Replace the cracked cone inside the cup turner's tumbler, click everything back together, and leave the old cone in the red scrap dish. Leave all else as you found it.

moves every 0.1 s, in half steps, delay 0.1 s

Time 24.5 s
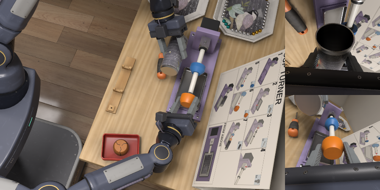C566 R543750358544523587579444475049e448719273 L532740388530572438579444474056e445660417

R504496520
R499498511
hold
R496496498
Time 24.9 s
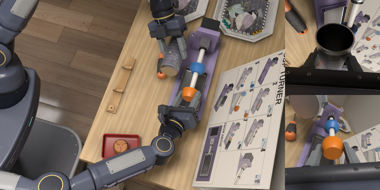C566 R544750362544523587579444475049e449720278 L532740388530572438579444474056e445660417

hold
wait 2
R500496509
R502496519
R504498526
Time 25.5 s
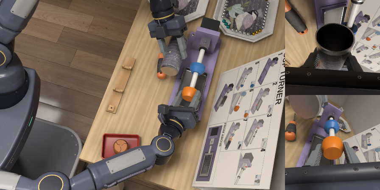C566 R544750363544523587579444475049e449720279 L532740388530572438579444474056e445660417

R504498526
R504496526
R506496534
R506496534
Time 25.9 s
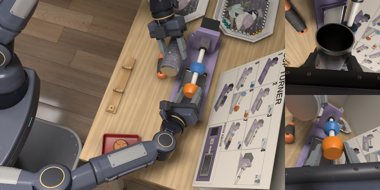C566 R546750366544523587579444475049e449721284 L532740387530572438579444474056e445660417

hold
hold
R502496519
R498496508
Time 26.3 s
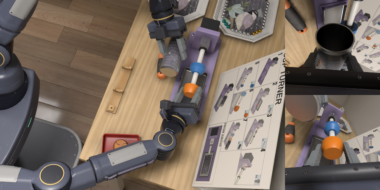C566 R546750366543524587579445475049e449721286 L532740387530572438579444474056e446660417

R496498498501500498500
R493498490
R493498490500500500500
hold
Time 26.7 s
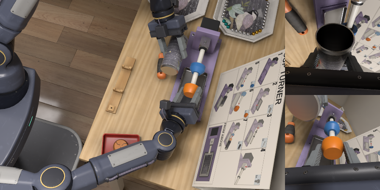C566 R545750366544523587579444475049e449720283 L532740389530572438579444474056e445660417

hold
R496498498
R497498501500498500519
R497498501
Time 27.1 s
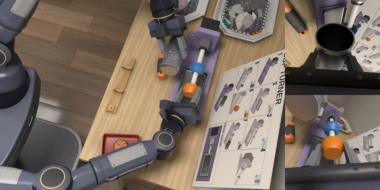C566 R545750366544523587579445475049e449720283 L532740388530572438579444474056e445660417

hold
hold
hold
hold
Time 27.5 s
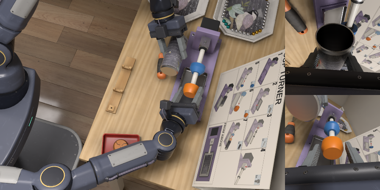C566 R546750366543523587580445475068e449721284 L532740388530572438579444474056e445660417

R495496496498500499500
R487492476495502502500
R477488454490504507500e493466439
R463480428486506511500e484438416
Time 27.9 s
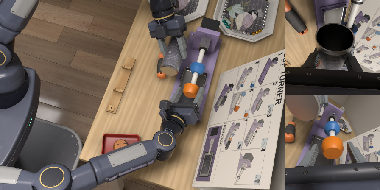C566 R544749363544526586580445476068e449717277 L532740388530572438579444474056e445660417

R453472415483506514500 L496498494
R448462403479506517500 L489500475
R446456407478506519500 L482502452
R445448409478508519500 L473504424
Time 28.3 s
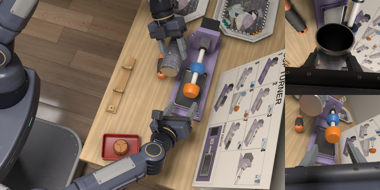C566 R537745348544539581584450478068e444702264 L532741386530572438579444474056e445660417

R446446411479508517500 L466506403
R448446417481506518500 L462508390
R451446420482506516500 L463508388
R460458440485504513500 L464508391
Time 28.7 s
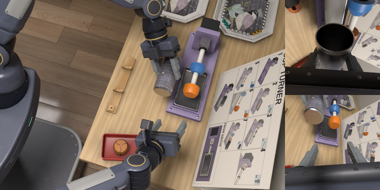C566 R526734329543556571588457480068e432679257 L526742368530572438579444474056e443656412

R471470458489504510500 L471512392
R483484479 L500520399
R494492493497500501500 L535528410
L568532434
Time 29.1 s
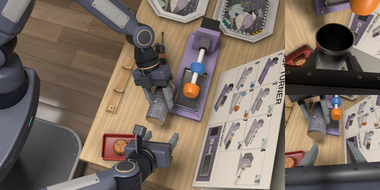C566 R519728320541564565591462480068e424669256 L522746343530572438579444474056e448657402

L581534458
L567522493
L543512516
L519500520
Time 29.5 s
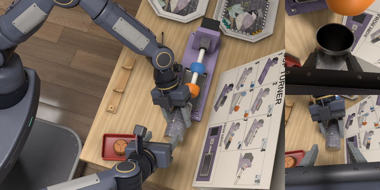C566 R520728320541564565591462481068e424669256 L536753336530572438579445473056e458665396

L505498509
hold
hold
hold
hold
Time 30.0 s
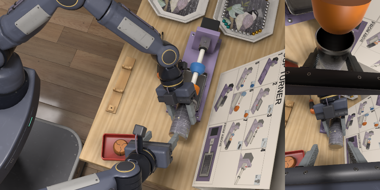C566 R520728320541564565591462481068e424669256 L538753338530572438579444474056e459667397

R496498498 L497498501
hold
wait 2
L504496520
L509496537499500502500
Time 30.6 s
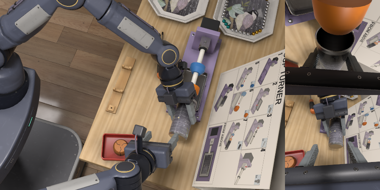C566 R520728320541564565591462481068e424669256 L538753338530572438579444474056e459667397

L514496551
L515498553
L520498566
L521498578
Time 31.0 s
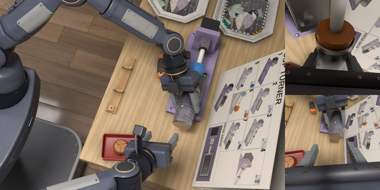C566 R520728320541564565591462481068e424669256 L542753349530572437579445474056e459668400

L524498586
L524498586
L520498571
L514498555
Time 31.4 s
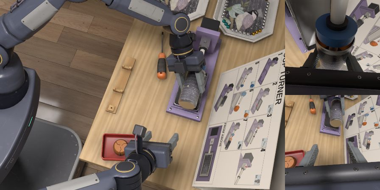C566 R520728320541564565591462481068e424669256 L547753367530572437579445474056e461672407

L510498540
L509498533
L509498533501498498500
L511498543
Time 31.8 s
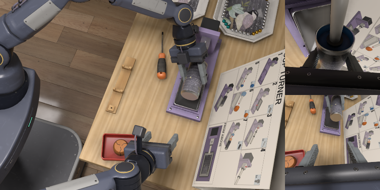C566 R519728319541564565591462481068e424669256 L549753372529572437579445474056e462675410

L512500541
hold
hold
L508498526503498497500
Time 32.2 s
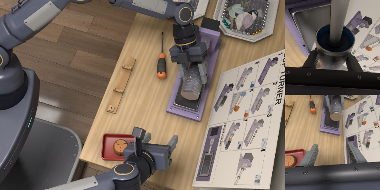C566 R519728319541564565591462481068e424669256 L549753372528571436579445474056e462676410

L503498512503498499500
L498498499501500498500
L493498490500500500500
L493496490
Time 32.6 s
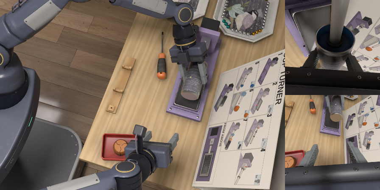C566 R520728320540564565591462481068e425669257 L549753372529571436579445474056e462676410

L493496490
hold
hold
L496496498
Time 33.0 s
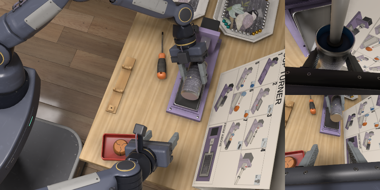C566 R520728320540565565591462481068e424669257 L549753372528572436580445474056e462675410

L497496501498500499528
L499498502
L497498501
hold
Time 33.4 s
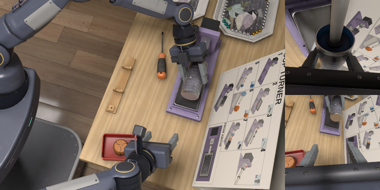C566 R520728320541564565591462481068e424669256 L549753372528571436579445474066e462676410

hold
hold
L497496501
L491482514
L485464528
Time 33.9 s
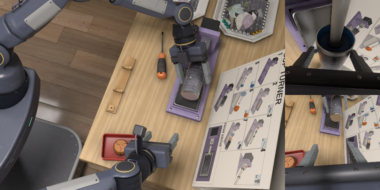C566 R520728320541564565591462481068e424669256 L549753373529571436579445474084e462676410

L477442545
L474428552
L476416548
L481416537
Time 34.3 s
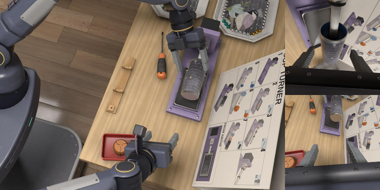C566 R520728320541564565591462481068e424669256 L546742381529571436579445475084e456670413

L485428528
L489448519
L492474507
hold
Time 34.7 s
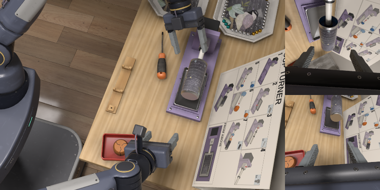C566 R520728320541564565591462481068e424669256 L543728388529571436579445474084e451664415

hold
hold
L498498499
hold
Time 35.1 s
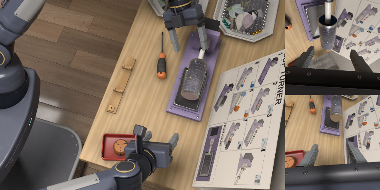C566 R520728320541564565591462481068e424669256 L543727388529571436579445474084e451664415

hold
hold
hold
hold
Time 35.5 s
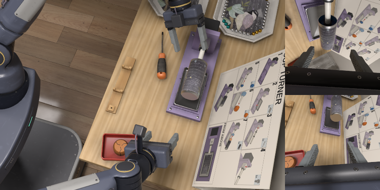C566 R520728320541564565591462481068e424669256 L543727388529571436579445474084e451664415

done
